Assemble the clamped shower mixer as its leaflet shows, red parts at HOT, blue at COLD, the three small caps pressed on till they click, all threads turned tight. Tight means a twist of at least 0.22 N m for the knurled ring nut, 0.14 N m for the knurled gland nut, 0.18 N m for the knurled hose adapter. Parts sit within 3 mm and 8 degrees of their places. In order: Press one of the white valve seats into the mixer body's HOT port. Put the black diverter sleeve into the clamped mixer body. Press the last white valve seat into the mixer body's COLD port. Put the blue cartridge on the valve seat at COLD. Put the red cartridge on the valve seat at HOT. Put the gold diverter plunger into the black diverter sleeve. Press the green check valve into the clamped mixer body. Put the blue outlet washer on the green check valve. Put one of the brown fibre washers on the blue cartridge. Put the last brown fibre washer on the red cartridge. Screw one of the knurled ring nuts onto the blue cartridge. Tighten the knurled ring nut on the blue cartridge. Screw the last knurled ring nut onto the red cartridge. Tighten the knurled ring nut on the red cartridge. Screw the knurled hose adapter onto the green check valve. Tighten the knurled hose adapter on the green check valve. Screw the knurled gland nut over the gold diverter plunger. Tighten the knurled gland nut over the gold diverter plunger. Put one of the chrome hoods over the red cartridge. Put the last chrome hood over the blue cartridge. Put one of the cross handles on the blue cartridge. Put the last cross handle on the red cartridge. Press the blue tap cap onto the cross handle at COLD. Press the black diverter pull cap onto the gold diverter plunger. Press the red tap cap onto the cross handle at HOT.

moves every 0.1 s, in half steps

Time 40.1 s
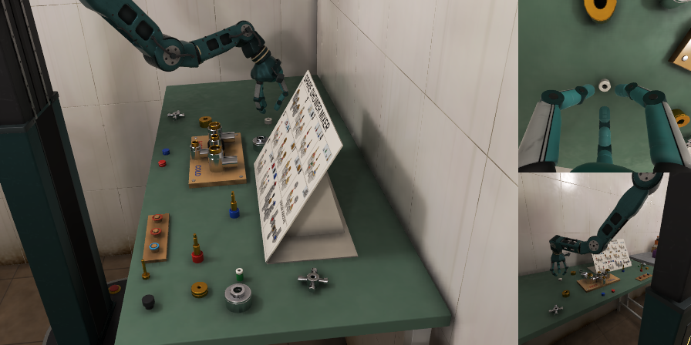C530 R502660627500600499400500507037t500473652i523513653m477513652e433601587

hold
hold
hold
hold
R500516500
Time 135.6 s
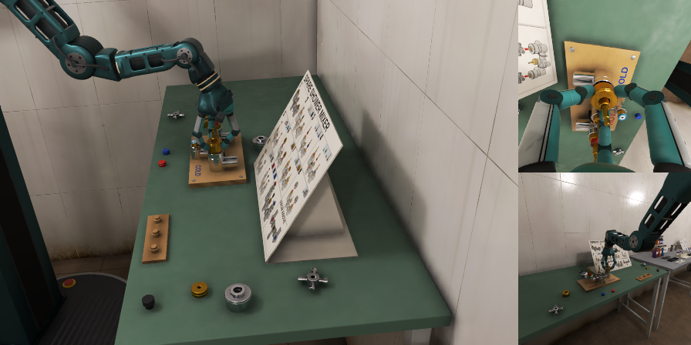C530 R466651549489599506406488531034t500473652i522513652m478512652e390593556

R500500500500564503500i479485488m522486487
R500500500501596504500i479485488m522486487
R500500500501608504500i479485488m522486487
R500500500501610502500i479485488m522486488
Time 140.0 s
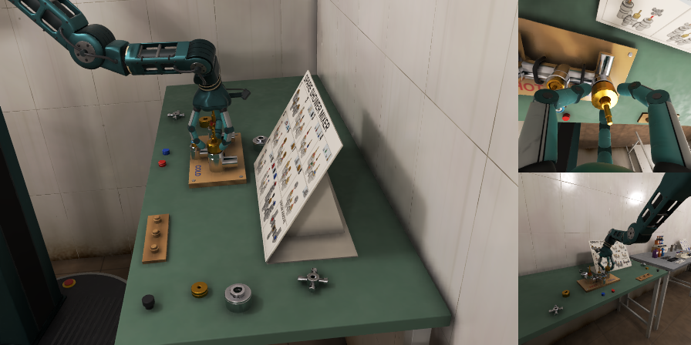C530 R466651549499599484491484402046t500468651i527516652m473516653e399585551

R500500500501384502500t500499501i502501500
R499500498501382502500
R497500500500382500500
R497498500500382500500
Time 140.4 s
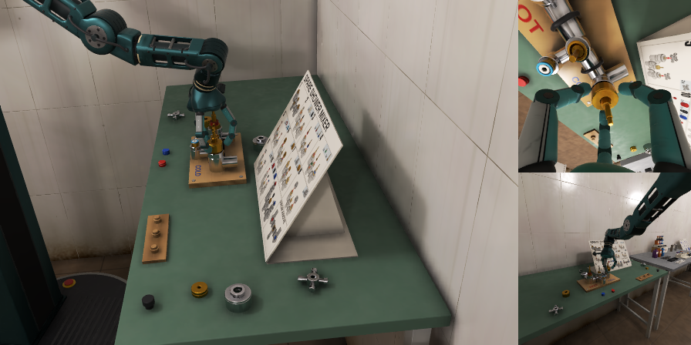C530 R466651549511599489570484430049t500467652i529516652m471517652e407576551

R499498498500384500500
R500498500500384500500
R500500500498382501500
R502500499498382501500
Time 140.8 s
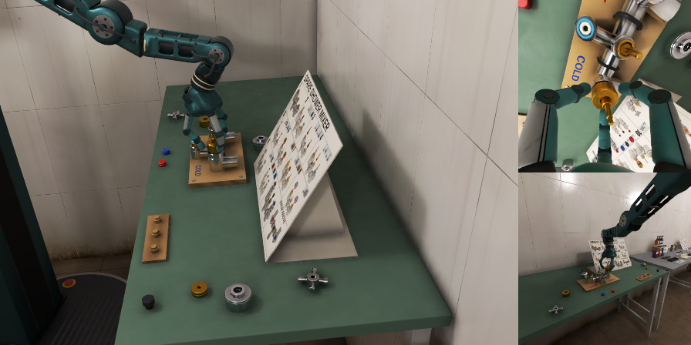C530 R466651548516599501598484509049t500467652i529516652m471517652e411572554

R500500500500382500500
R500500500500382500500
R502500499499384498500
R502500499499384498500
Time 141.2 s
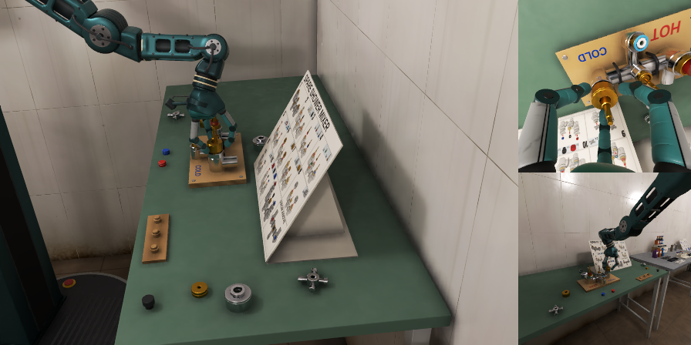C530 R466651548509599513556484581049t500467652i529516652m471517652e407578558

R500502500499382498500
R501500502499382498500
R501500502499382498500
R501500502500382500500
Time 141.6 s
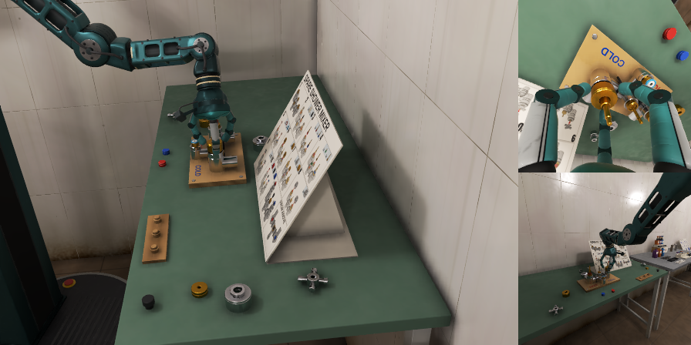C530 R466651549496599515472484595049t500467652i529516652m471517652e398586559

R500500500500384500500
R502500499499384498500
R500502500499384498500
R500500500499406498500
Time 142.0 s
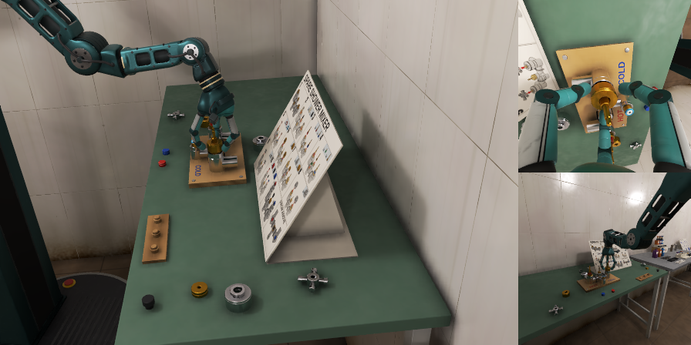C530 R466651549486599506410484542049t500467652i529516652m471517652e393591557

R502500499500450497500
hold
hold
hold
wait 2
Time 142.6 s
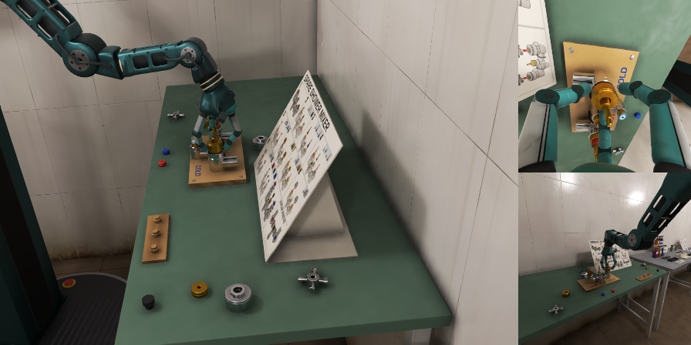C530 R466651548486599505406485530049t500467652i529516652m471517652e392591556

R498500501
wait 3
Rt500505500i496498500m504498500
R500500500500502500500
R499500498500504500500i496498500m504498500
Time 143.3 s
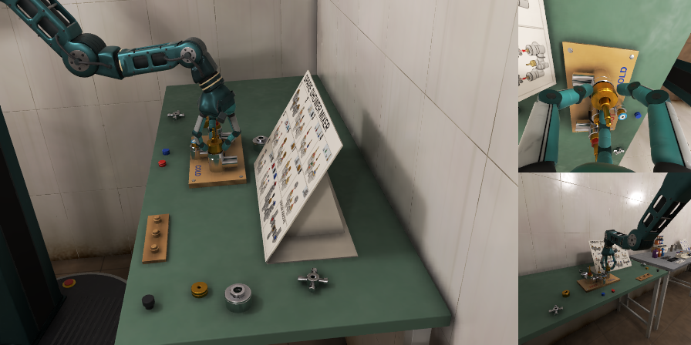C530 R466651549486599505406485531042t500471652i526515652m474515652e392591556

R500500500501504502500t500505500i496498500m504498500
R500500500501506502500t500499500i496498500m504498500
R499500498500508500500t500499500i496498500m504498500
R497500500500512500500t500504499i496498499m504498499
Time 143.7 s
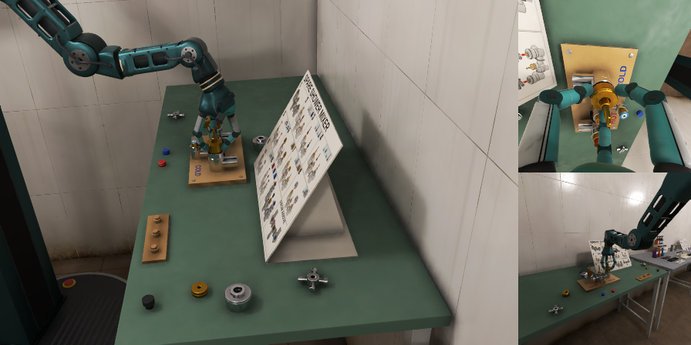C530 R466651548486599506408485536039t500471653i523513653m476514653e392591556

R498500501498522501500t500513496i487493494m513492494
R500500500498558501500t500517494i483490491m518490491
R497500500500594500500i482490491m519489491
R497500500500612500500t500517493i482490491m519489490
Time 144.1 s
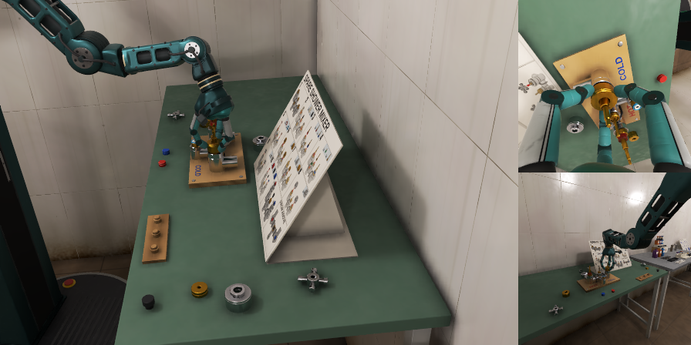C530 R466651549491599512437484576035t500473652i521512652m477513652e393590558

R497500500500616500500t500518492i480489489m522488488
R497500500500616500500t500520491i478487488m524486487
R497498500500616503500
R497498500501616502500
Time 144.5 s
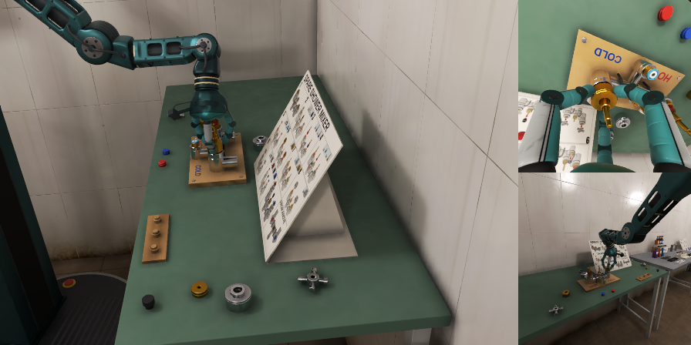C530 R466651549503599515517485597034t500474652i521512652m477513652e400585559

R497498500501616502500i478488488
R497498500501618502500
R497498500501616502500
R498498501501616502500
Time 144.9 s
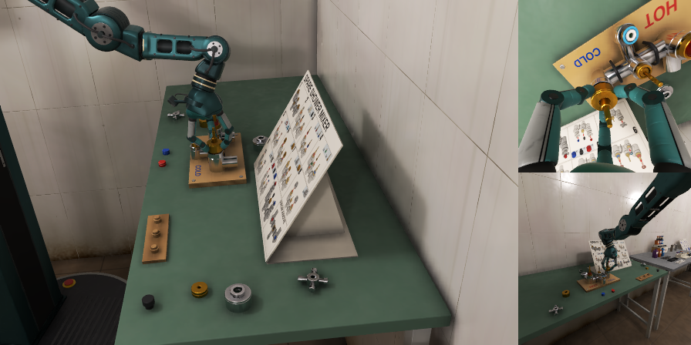C530 R466651549514599507585484550034t500474652i521512652m477513652e408576557

R498498501501616502500
R497498500500616500500
R497498500502616499500
R498498501502618499500
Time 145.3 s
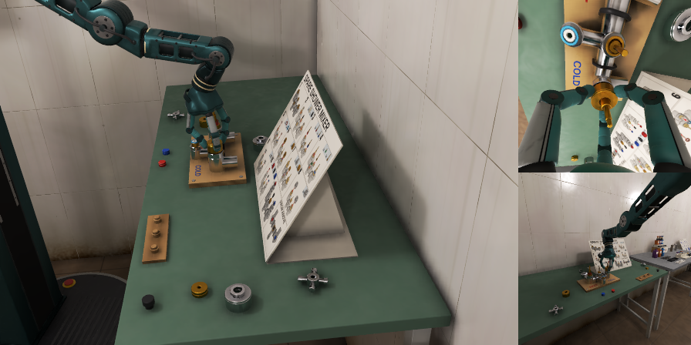C530 R466651549514599494593484468034t500474652i521512652m478513652e411572554

R498498501502618499500
R498498501502616499500
R498498501502616499500
R500500500500618497500i477488488m524487487
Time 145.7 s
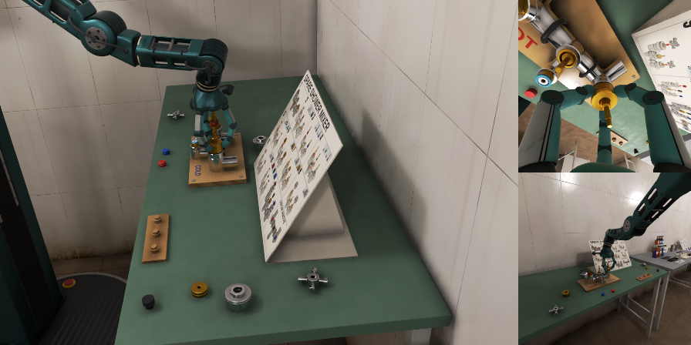C530 R466651549504599485536484408034t500474652i521512652m478513652e407577551

R500500500500618497500i477488488m524487487
R499498498500618497500i477489488m524487487
R499498498500618497500i477489488m524487487
R499500498500616497500i477489488m524488487
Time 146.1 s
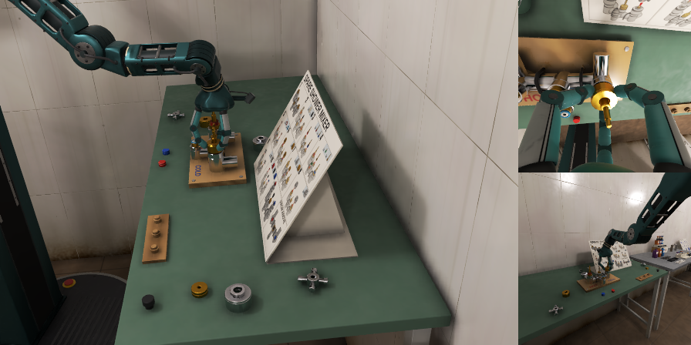C530 R466651549491599487453484413034t500473652i521512652m478513652e399585551

R499500498499616498500i477489488m524488487
R499498498498618497500i477489488m524488487
R500498500498610497500i477489488m524488487
R500498500499568498500i477489488m524488487
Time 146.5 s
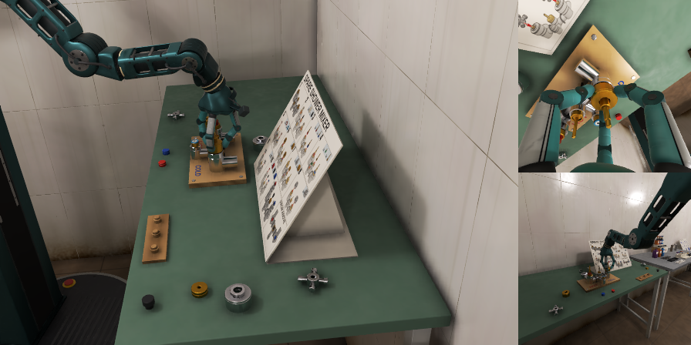C530 R466651548484599497405484474034t500473652i521512652m478513652e393590554

R498498501499524498500i477489488m524488487
Ri477489488m524488487
R500498503499500498500i477489488m524488487
Ri477489488m524488487
Rt500515494i482492492m519491491
R498498501499498498500t500505499i494497498m507497498
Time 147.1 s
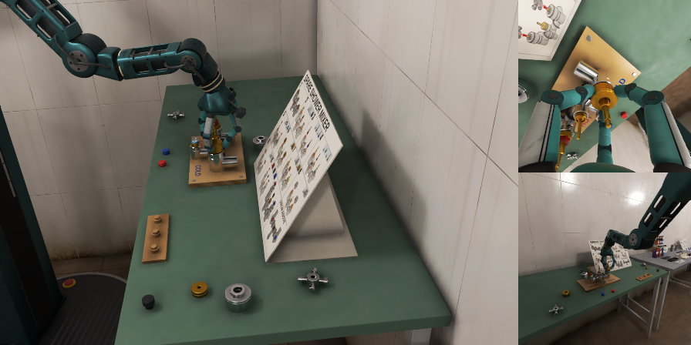C530 R466651548485599498404484479034t500473652i521512652m478513652e392591554

R498498501499496498500t500499500i501500500m499500500
R498498501499492498500t500499500m499501500
R501500502500482500500t500499500i501501500m498501500
R500500503500446500500t500499500i501501500m498501500
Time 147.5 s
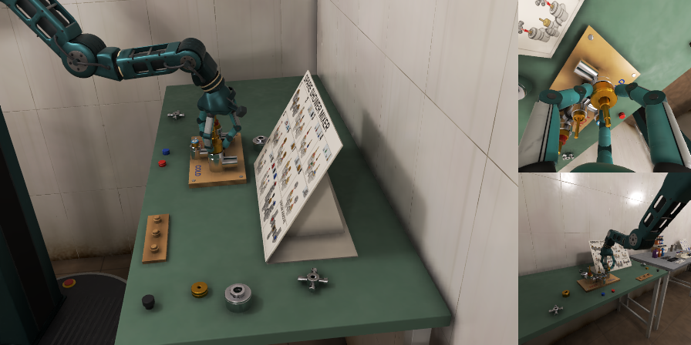C530 R466651549485599496405484472039t500470653i523514652m476514652e392591554

R498500501499406498500t500496500i505503500m495503500
R500500500499386498500t500495499i505503500
R501498502500382500500t500496499i505503500
R500498500502382499500t500499500i502501500
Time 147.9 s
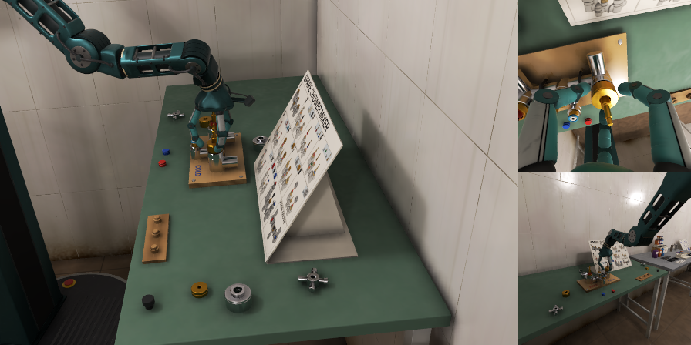C530 R465651549492599486452484414050t500466652i528516652m472516652e397587552

R500500500502382499500t500501500
R500500500500382500500
R500498500500384500500t500501500
R499498498500384500500
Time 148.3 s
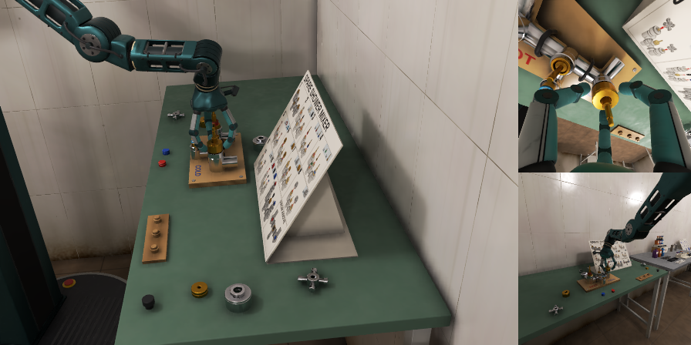C530 R465651549506599485536484408050t500466652i529517652m471516653e404580551

R499500498500382500500
R499500498498382501500
R500498500498384501500
R500498500500384500500
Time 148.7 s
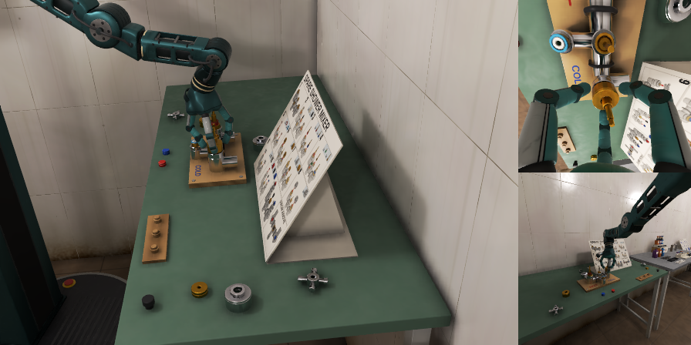C530 R466651548515599495594484469050t500467652i529517652m471517652e410573553

R499498498500382500500
R500500500498382501500
R502500499498382501500
R502500499500384500500
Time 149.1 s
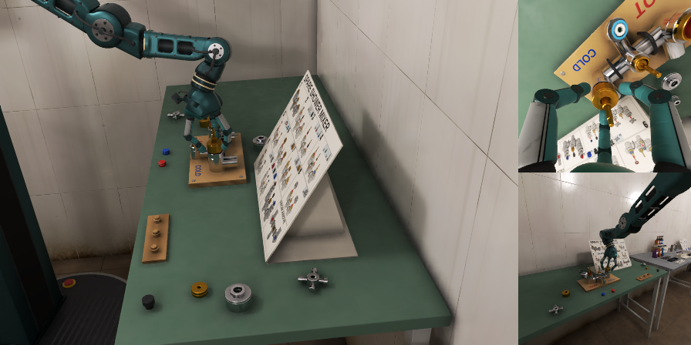C530 R466651548513599508584484552050t500467652i529517652m471517652e409575556

R501500502499384498500
R501500502499382498500
R500502500499382498500
R502502499499382498500
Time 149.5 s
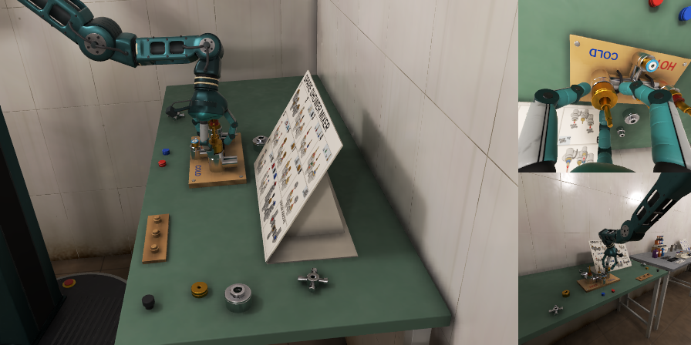C530 R466651548503599516514484598050t500467652i529517652m471517653e401584559

R501500502500382500500
R501500502500384500500
R501500502499384498500
R500500500499382498500
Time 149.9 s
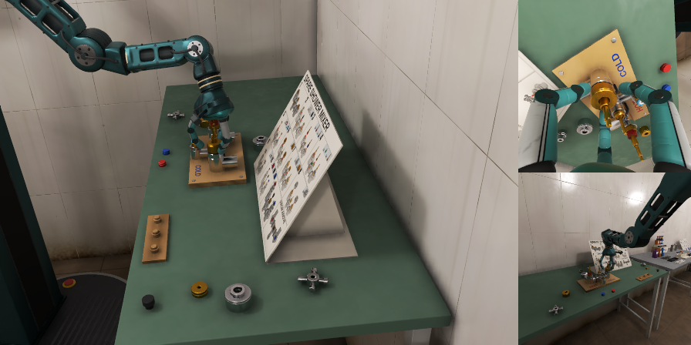C530 R466651549490599513442484580050t500467652i529517652m471517653e394589558

R500500500499390498500
R502500499500432497500
R500500497502476499500
R499500498
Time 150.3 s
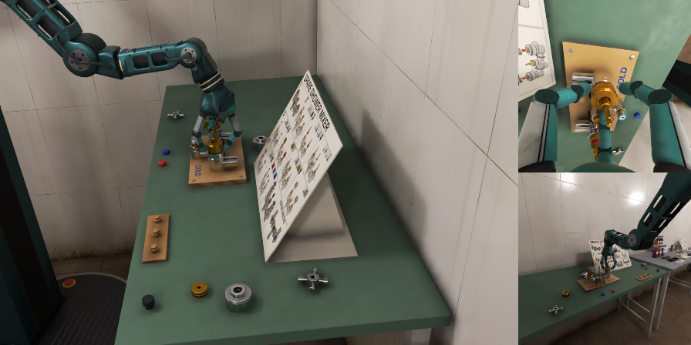C530 R466651548486599505406485529050t500467652i529517652m471517653e392591556

hold
Rt500502500i498499500m502499500
Rt500505500i496497500m504497500
R500500500500502500500
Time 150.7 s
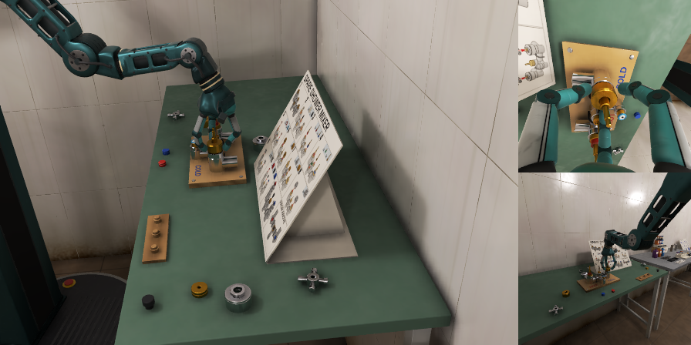C530 R466651549486599505406485530044t500470652i527516652m474515653e392591556

R500500500500504500500t500505500i496498500m504497500
R500500500500504500500t500505500i496497500m504497500
R500500500500506500500t500499500i496498500m504497500
R500500500500508500500i496497500m501500500
